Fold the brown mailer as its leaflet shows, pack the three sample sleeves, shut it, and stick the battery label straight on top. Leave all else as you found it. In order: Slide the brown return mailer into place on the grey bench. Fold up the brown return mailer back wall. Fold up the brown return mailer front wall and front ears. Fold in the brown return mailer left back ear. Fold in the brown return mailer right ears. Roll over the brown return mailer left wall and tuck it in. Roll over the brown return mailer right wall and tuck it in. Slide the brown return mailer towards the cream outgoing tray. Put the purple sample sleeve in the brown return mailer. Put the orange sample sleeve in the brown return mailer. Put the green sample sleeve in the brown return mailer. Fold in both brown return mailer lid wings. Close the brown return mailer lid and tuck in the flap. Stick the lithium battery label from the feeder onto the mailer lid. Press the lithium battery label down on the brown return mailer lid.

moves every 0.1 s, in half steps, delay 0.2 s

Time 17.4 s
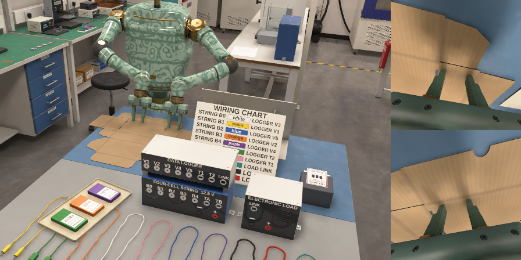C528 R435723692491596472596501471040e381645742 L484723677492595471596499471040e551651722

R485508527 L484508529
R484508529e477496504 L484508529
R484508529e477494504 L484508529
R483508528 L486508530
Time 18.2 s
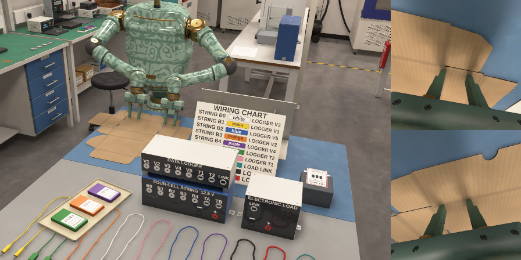C528 R429723702491595471596501472041e372642744 L479723687492595471596499471040e550653722

R484508529 L483508530e491502495
R486508530 L484508529
R487508529 L484506529
R486508530 L486506530
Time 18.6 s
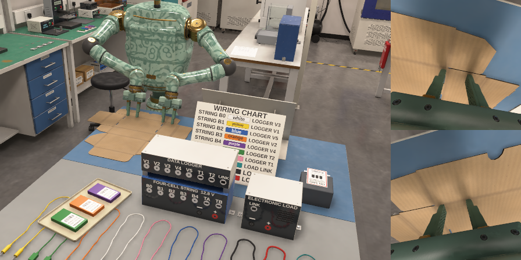C528 R426723706491595471596500472041e368642745 L476723692492595471596499471040e549653721

R484508529 L484506529
R484508529 L484506529
R483508528 L486506530504498501500
R483508528 L486506530
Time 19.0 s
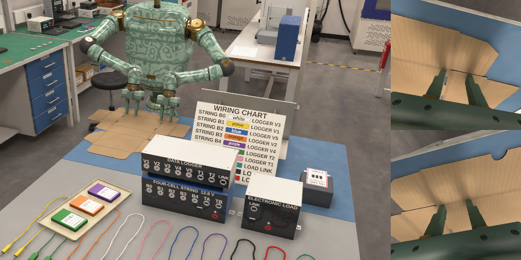C528 R424723711491595471596500472040e364642746 L473723697492595471596499471040e547655721

R483508530 L487506529
R484508529 L487506529
R483508528 L485506527
R483508528 L487506529
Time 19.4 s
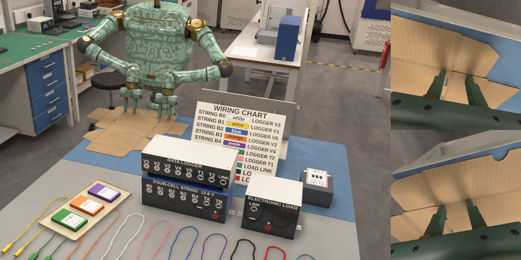C528 R420723717492595471596500472040e361642748 L470723703492595471596500472039e545657721

R483508530 L487506529
R483508530 L485506527
R484508529503500500500 L485506527
R484508529 L487506529
